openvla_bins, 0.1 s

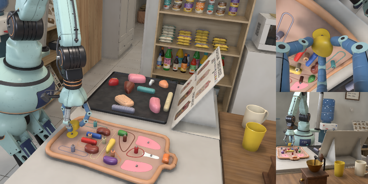R -230 114 938, -9 89 44, 20 -42 89, 38, tips 0 -28 146, 24 13 147, -23 13 146. Base. Camera 582, 8 -90 -43

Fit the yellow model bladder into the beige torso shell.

126 131 128 128 126 127 42 128 128 128 128 128 128 128 128 128 128 128 128
